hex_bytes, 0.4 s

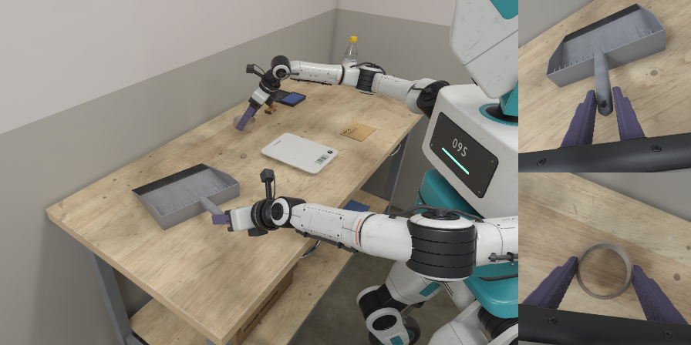R -45 663 1270, -47 87 18, 37 0 93, 83. L -86 655 726, -59 57 57, 78 25 57, 26. Camera 703, 1 58 82, 100 -1 0

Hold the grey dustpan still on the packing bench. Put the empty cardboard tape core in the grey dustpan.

91677162C8008008005C0800800800800800800FFF
